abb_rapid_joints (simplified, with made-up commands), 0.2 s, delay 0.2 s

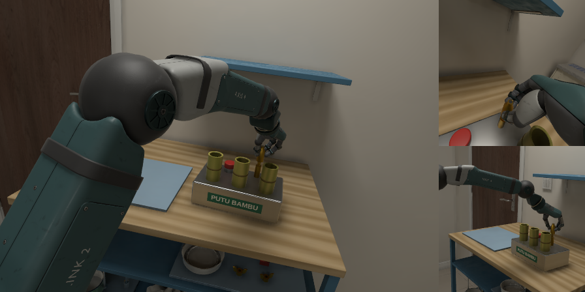R joints 6 26 77 32 37, 747 -37 166, 25 34 -91, 83 -56 2, 15, tips 15 33 124, 24 63 125, 6 62 125. Torso joints 477. Camera 39 -225 458, 84 39 -37, 46 -88 12
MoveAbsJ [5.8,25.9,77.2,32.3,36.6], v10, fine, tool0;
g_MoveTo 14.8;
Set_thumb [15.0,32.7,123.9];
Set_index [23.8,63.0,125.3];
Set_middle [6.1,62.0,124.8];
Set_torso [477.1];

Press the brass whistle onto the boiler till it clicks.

MoveAbsJ [5.7,26.0,78.2,30.9,35.9], v30, fine, tool0;
g_MoveTo 0.3;
Set_thumb [17.1,44.4,120.3];
Set_index [22.6,56.0,123.3];
Set_middle [5.6,57.5,122.9];
